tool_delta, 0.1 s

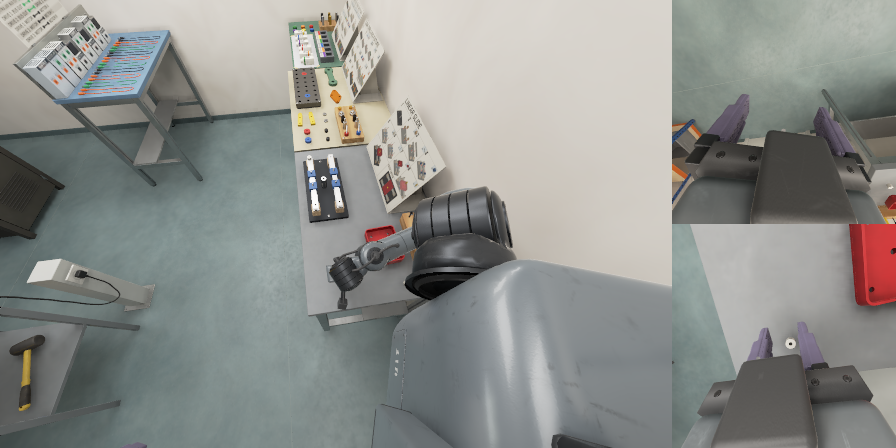R 15 747 245, -5 93 35, 99 0 15, 39. L -469 705 -243, 0 100 0, 22 0 98, 94. Base. Head -77 60. Camera 1673, 0 87 50, 100 0 0

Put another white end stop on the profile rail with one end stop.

R469503503500499500500 L500499500 B500500500 E500500
